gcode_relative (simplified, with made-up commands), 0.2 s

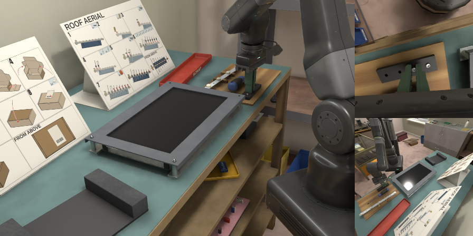R 512 -25 31, 0 0 -100, -49 87 0, 7. Base. Camera -507 599 549, 83 -30 -47, -36 -93 -4

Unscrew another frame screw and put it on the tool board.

G91 G1 X0.1 Y-0.6 Z0.3 A0.0 B0.0 C0.0 S22.1
